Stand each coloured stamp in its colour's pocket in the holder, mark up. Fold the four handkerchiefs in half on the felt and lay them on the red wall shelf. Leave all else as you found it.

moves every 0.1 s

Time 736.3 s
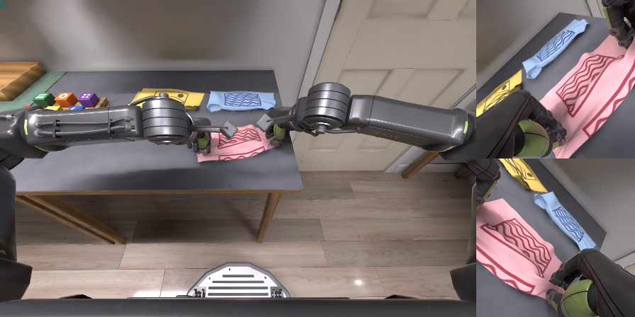C551 R526596341499600503470496595000t517545622i521559626m504557625r487551621l472553610e608556295 L477600335500600500490500401000t514457625i522450625m504451624r487453622l472451610e398554300 E500552

Lt505468484
hold
hold
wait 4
L499501499500500501500
hold
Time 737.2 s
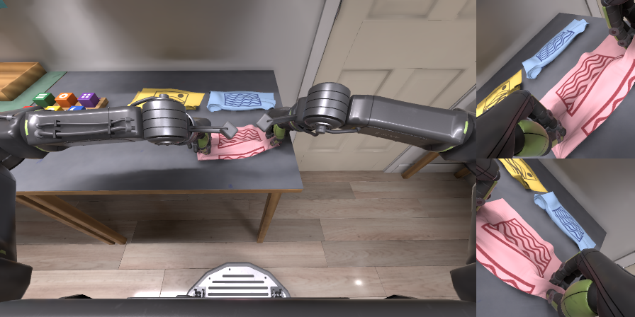C551 R526596341499600503470496595000t517545622i521559626m504557625r487551621l472553610e608556295 L477600335500600500490500401000t514453623i521450626m505450625r487453622l472451610e398554300 E500552

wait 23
L499498499500500500500
L499497500
L499495500
L500492499
L500490498501500500500
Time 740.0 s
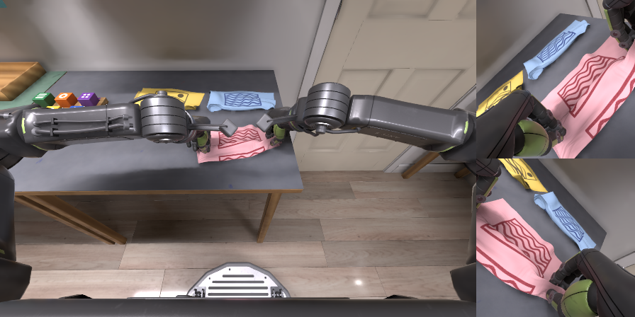C552 R526596341499600503470496595000t517545622i521559626m504557625r487551621l472553610e608556295 L476598335500600500490500401000t514453623i521449626m505450625r487453622l472451610e398553300 E500552

L500490499
L500492499
L500495499
L500497499
Lt502492496i500506497m499502499r500496500l500496500
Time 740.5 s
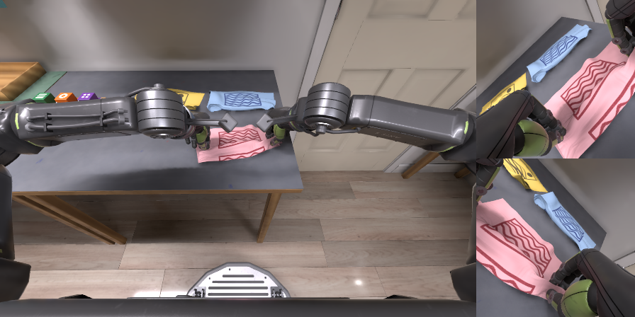C552 R526596341499600503470496595000t517545622i521559626m504557625r487551621l472553610e608556295 L477595335500600501490501401000t514453623i521449626m505450625r487453622l472451610e398552300 E500552

Lt501496498i500504499m499501500
Lt501499498i500502499m499500500
Lt500501499i500502499
Li500502499m499500500
Lt500498499
